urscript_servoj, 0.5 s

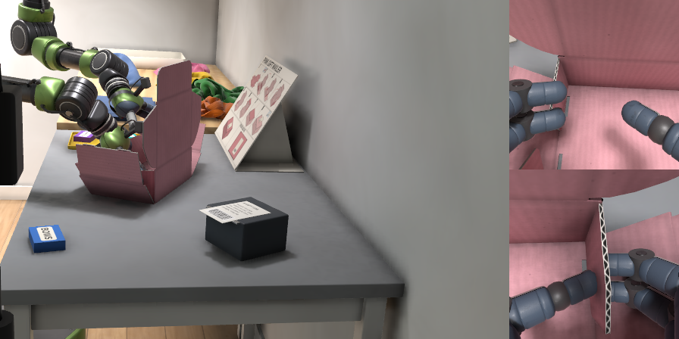R joints -11 -8 94 31 -54 70, 536 -126 815, 62 -15 -77, 3 -98 22, 0, tips 0 -5 125, 12 10 130, -12 7 131. L joints -23 -18 108 32 -37 76, 499 60 890, 79 5 -62, 2 -100 -6, 40, tips 0 29 129, 12 -28 131, -12 -28 131. Torso joints 697. Base. Camera 1167 -1415 1284, -26 92 -28, 95 29 7
servoj([-0.1835, -0.1394, 1.6436, 0.5469, -0.9382, 1.2145]) # right
rq_move(255) # right
set_thumb([0.000, -0.005, 0.125]) # right
set_index([0.012, 0.010, 0.130]) # right
set_middle([-0.012, 0.007, 0.131]) # right
servoj([-0.4000, -0.3131, 1.8801, 0.5557, -0.6379, 1.3311]) # left
rq_move(175) # left
set_thumb([0.000, 0.029, 0.129]) # left
set_index([0.012, -0.028, 0.131]) # left
set_middle([-0.012, -0.028, 0.131]) # left
set_torso([0.697])
set_base([0.000, 0.000, 0.0000])

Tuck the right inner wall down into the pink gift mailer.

servoj([-0.1829, -0.1361, 1.6218, 0.5510, -0.9390, 1.2076]) # right
set_thumb([0.000, 0.006, 0.119]) # right
set_index([0.012, -0.003, 0.124]) # right
set_middle([-0.012, -0.005, 0.123]) # right
servoj([-0.4461, -0.3974, 1.7439, 1.4478, -0.2345, 0.2533]) # left
set_thumb([0.000, 0.029, 0.130]) # left
set_base([0.000, 0.000, 0.0004])
